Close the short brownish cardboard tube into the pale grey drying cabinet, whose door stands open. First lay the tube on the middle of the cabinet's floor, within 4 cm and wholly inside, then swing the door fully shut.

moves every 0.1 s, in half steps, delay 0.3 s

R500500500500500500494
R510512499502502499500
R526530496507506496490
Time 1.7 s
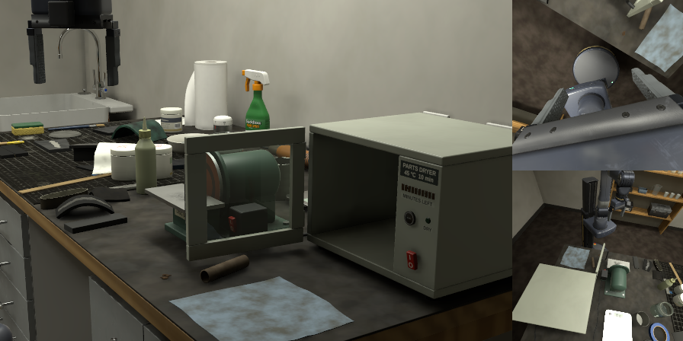C513 R431532530500600500598500478108e381477463

R544552495511512495500
R557568494515516494488
R567578493518518490500
R571582492520518490487
R571582492518518490500
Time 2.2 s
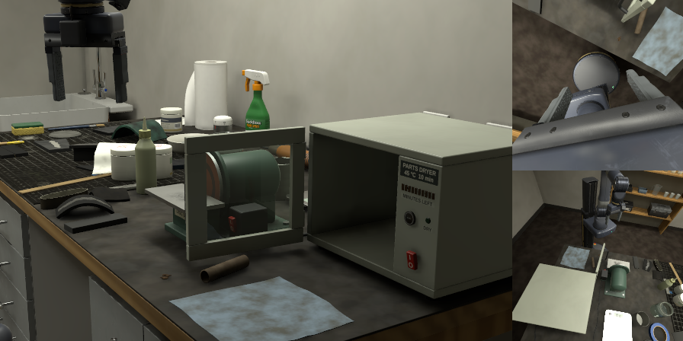C513 R439543529504600507595499470085e381477464

R569582492518520490488
R571584492519520488500
R569580492517518489488
R569580492518518490500
R571582492518520490492
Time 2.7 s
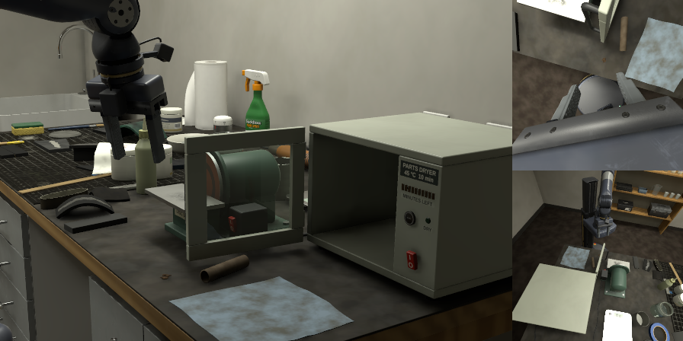C513 R458566527515596523588497453062e386477470

R567586495518520490500
R557584504518516490500
R544572508514514492500
R526556511510510493500
R512536511505506496500
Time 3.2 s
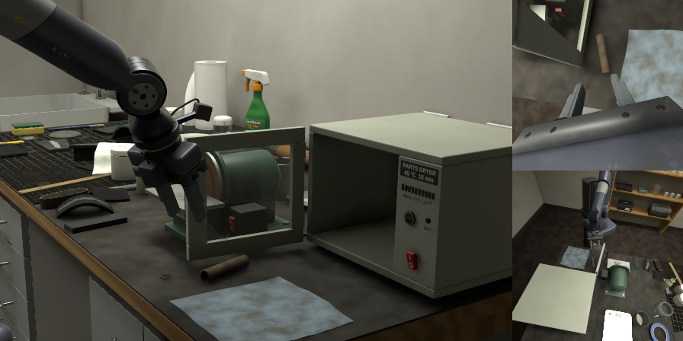C513 R476588526528589535579500439045e404479479

R504514505501504498500
hold
hold
R501502502
R506518507
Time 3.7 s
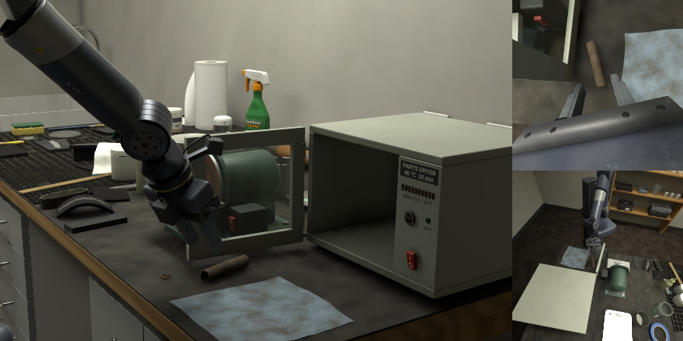C513 R480596528533587537575500434045e412482482

R512536513
R515544514
R513544515
R512540513
R510532512
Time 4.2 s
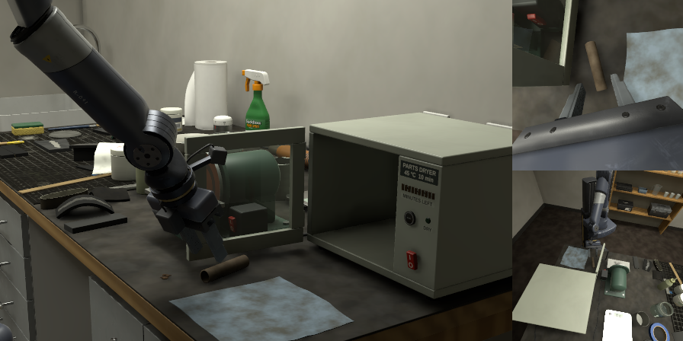C513 R482603530533587537575500434045e419484486

R506516505
R500504500
hold
hold
hold
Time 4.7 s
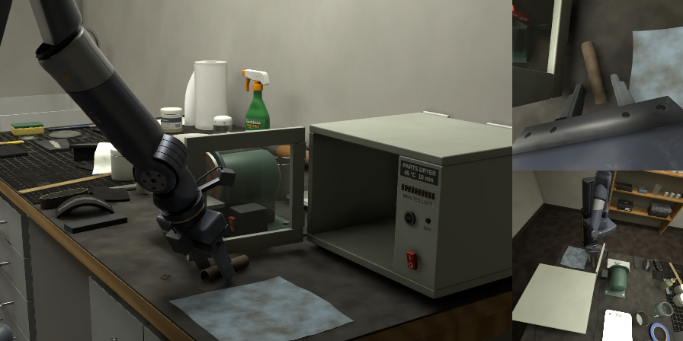C513 R485610533533587537575500434045e425488490

hold
R500500500500498500473
hold
hold
hold
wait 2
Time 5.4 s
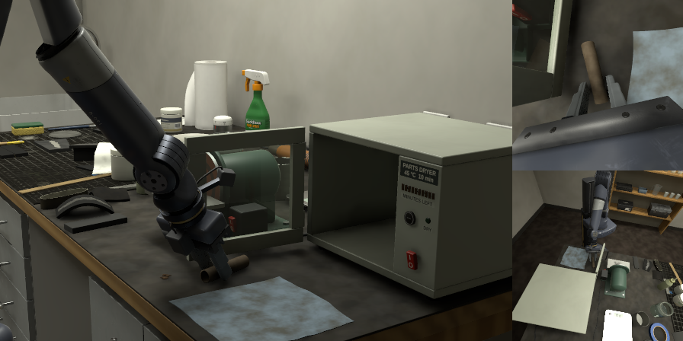C513 R485610533533587538576500435022e425488490

R498498501500500500496
hold
hold
R499500498
hold
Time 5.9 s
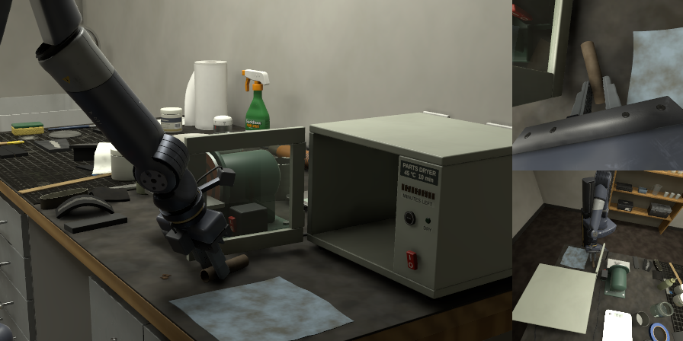C513 R484610533533587538576500435021e425488490

hold
hold
R494480493
R492462488500502500500
R507450489502506499500
R530450497502510499500
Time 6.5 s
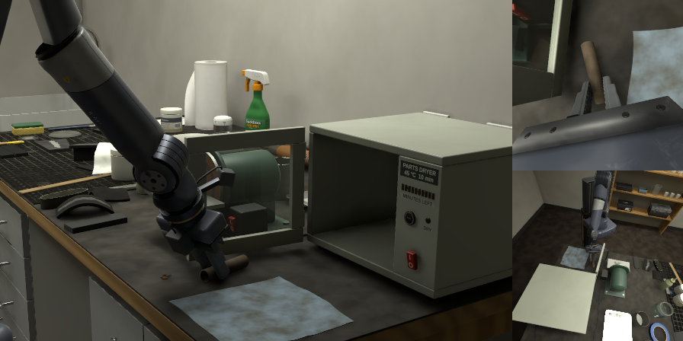C513 R484608532533587538576500435021e424487489

R560466512501514498500
R580486524503518497500
R590496530503520497500
R594496529503522497500
R592498529503522495500
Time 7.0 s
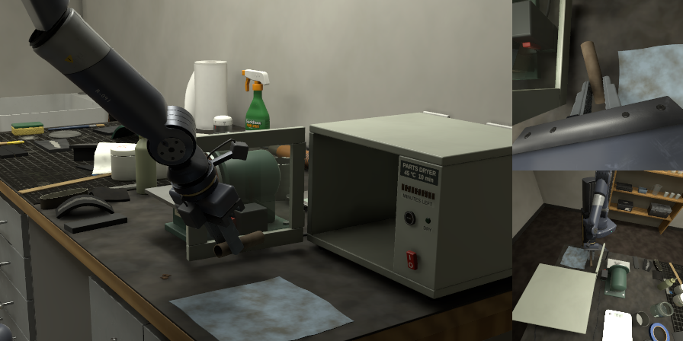C513 R495599533537586535569500427021e422486488

R590498530503522495500
R585496527503520497500
R580496524503518497500
R564498519501514498500
R541498513501510498500
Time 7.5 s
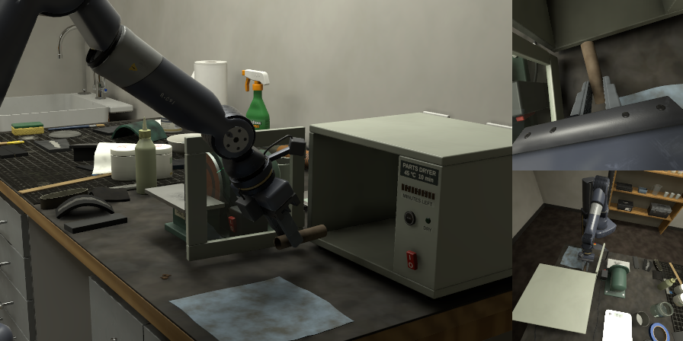C513 R520598541546584529553500415021e435496495

R520498504
hold
hold
hold
R498498501
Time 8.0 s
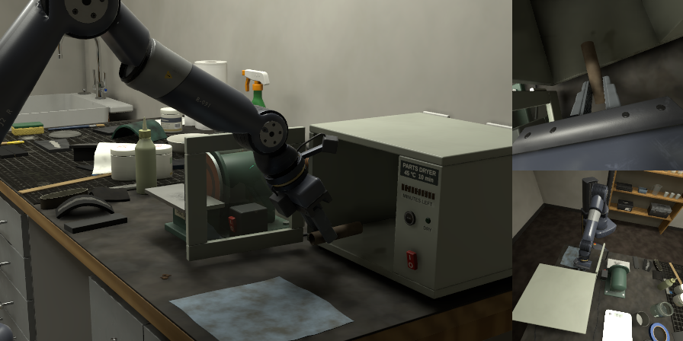C513 R531598544549583526546501411021e440501498

R502498501
R520498511503500495500
R540500522503502491500
R564502533506502486500
R581502541509500483500
R588500545509500481500
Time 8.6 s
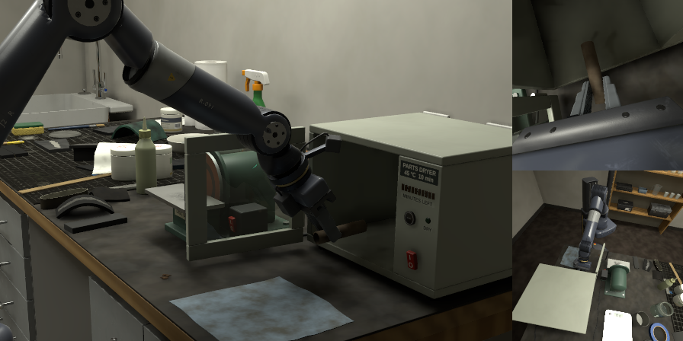C513 R535598547552581527546500411021e443503499

R584500544509500481500
R569508536508500485500
R546516522505500490500
R527520513504500493500
R515520508503500495500
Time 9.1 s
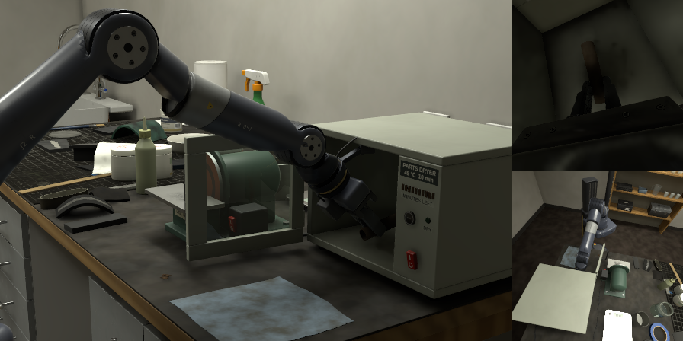C513 R557599558564570532546500411021e453519505

R507514504501500498500
hold
hold
hold
R500498500
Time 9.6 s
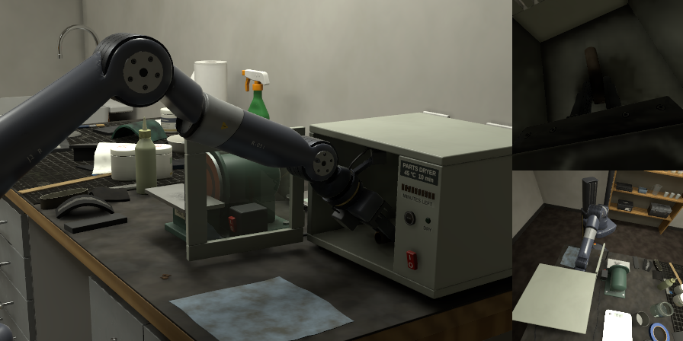C513 R561603560566567534546500411021e456524507

hold
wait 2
R498498499500500500524
hold
hold
R498498499
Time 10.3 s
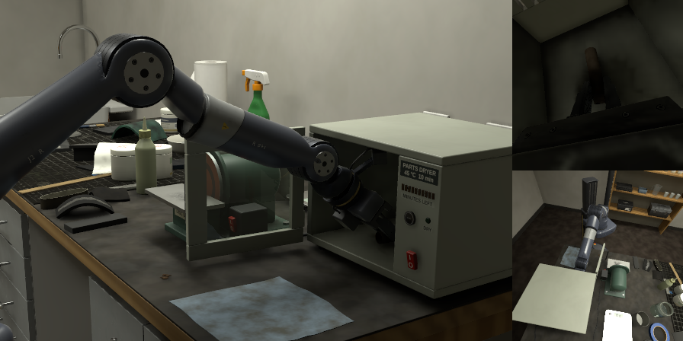C513 R562603560566567534546500411024e456524507

hold
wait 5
R498496499
R497496497
hold
R498498499
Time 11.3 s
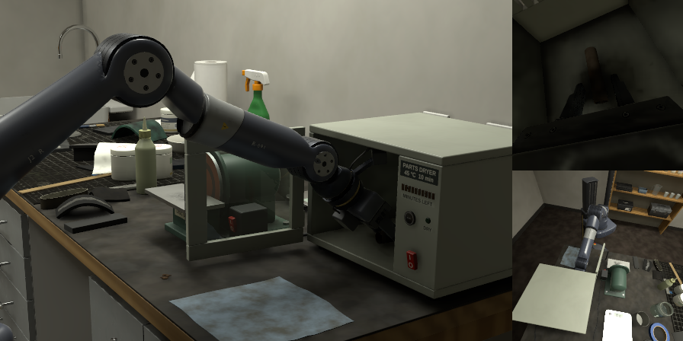C513 R562603560566567534546500411045e456524507

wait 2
R485490492499500502500
R466480483497500509493
R443472469492498515500
R420470457491498517487
R409468452491500517500
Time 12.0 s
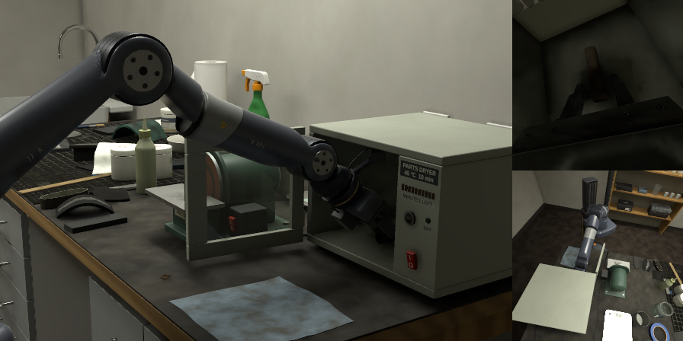C513 R558601558564569533546500411042e454520506

R402468452491500519494
R405462459491500517500
R408450465492500515500
R413438474493500512500
R417432481495500512496
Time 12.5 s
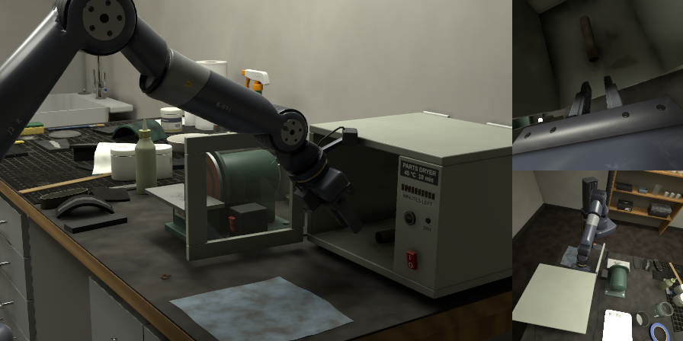C513 R537593548553580528546500411023e440501498

R418424485495500510500
R420424484495500510500
R420422484495500510500
R423422485495500510496
R422422490495500510500
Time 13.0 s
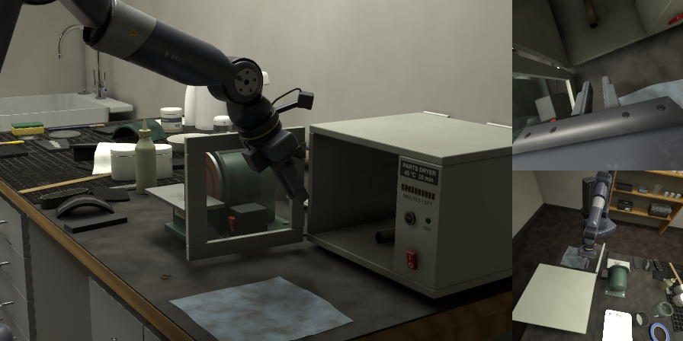C513 R514576542544587523546500411019e421486490

R421426494495500510500
R420432513495500510500
R422444540497500509500
R430462567496500507500
R441478584496500507500
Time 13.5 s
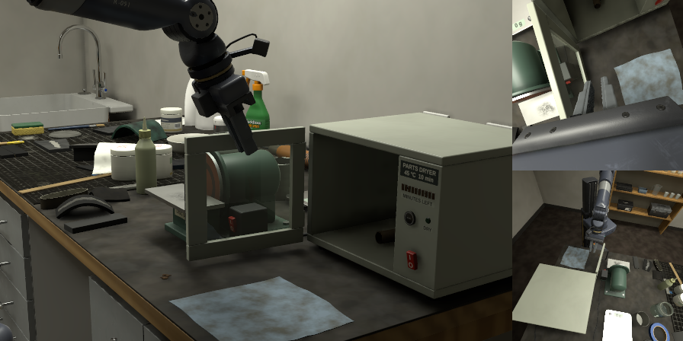C513 R493556539537591519546500411015e403479482

R460512570
R477542542499500502500
R492552515
R498550501
R501532496
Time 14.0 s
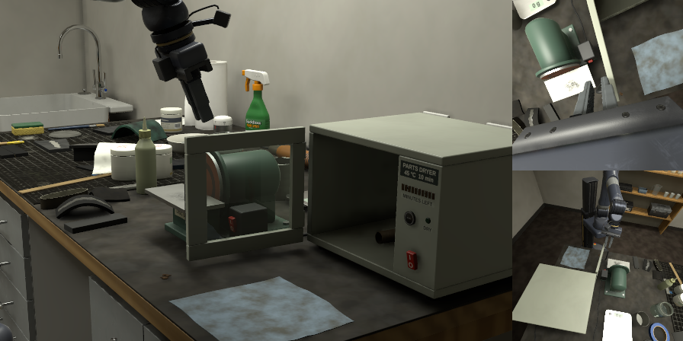C513 R477552556532594516546500411015e403480488

R501514496
R501502498
hold
hold
hold
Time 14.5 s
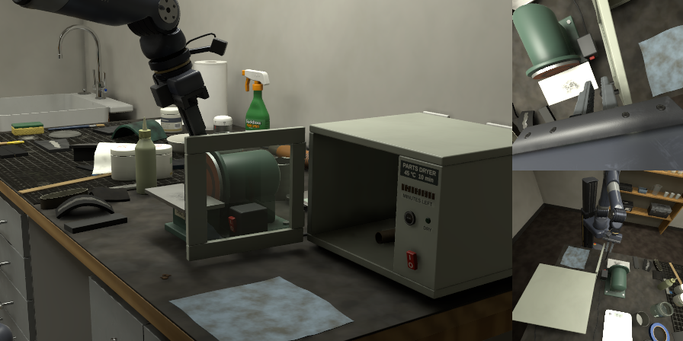C513 R477561556531594516546500411015e404481489

hold
R502500499
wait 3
R508498479501500502500
R519496457
R533494436
